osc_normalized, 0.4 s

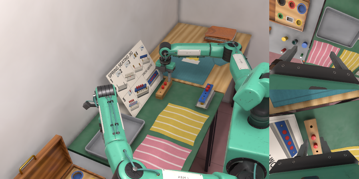R 563 -557 83, -1 1 -100, -99 14 2, 40. L 625 99 260, 0 0 -100, 0 -100 0, 110. Base. Camera 171 901 1200, 30 -73 -62, -94 -33 -6

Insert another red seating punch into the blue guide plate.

[0.008, 0.000, -0.036, -0.014, -0.005, 0.000, 0.35, 0.000, 0.000, 0.000, 0.000, 0.000, 0.000, -1.00, 0.000, 0.000, 0.000]
